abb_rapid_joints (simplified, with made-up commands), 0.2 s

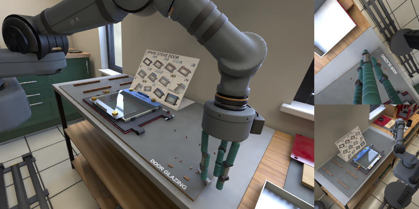R joints 7 53 60 66 -22 60 14, 443 -453 56, -4 -8 -100, -100 -6 5, 32. Torso joints 788. Base. Camera 123 -526 385, 67 61 -43, 69 -72 7
MoveAbsJ [6.8,52.9,59.9,66.2,-21.8,60.0,14.2], v10, fine, tool0;
g_MoveTo 32.1;
Set_torso [788.2];
Set_base [0.0,0.0,0.0];

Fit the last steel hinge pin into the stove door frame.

MoveAbsJ [5.6,53.7,61.3,66.1,-22.1,58.0,17.1], v60, fine, tool0;
Set_base [0.0,0.1,0.0];
